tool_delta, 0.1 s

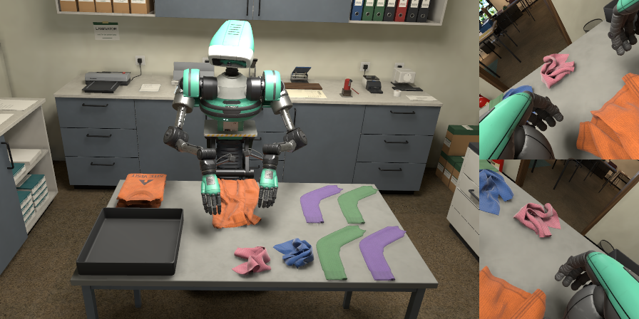R -64 916 1427, 10 99 1, 13 0 -99, 54, tips 15 12 125, 21 82 125, 4 81 125, -12 82 122, -28 84 110. L 121 911 1480, -11 99 0, 4 0 100, 55, tips 15 -12 124, 21 -82 125, 4 -82 126, -13 -82 122, -28 -84 109. Base. Camera 1012, 1 44 90, 100 -3 0

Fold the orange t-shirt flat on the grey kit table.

R500502507501500500501t500499500i500500500m500500500r500500500l500500500 L500499508500500499501t500501500i500500500m500499500r500500500 B500500500
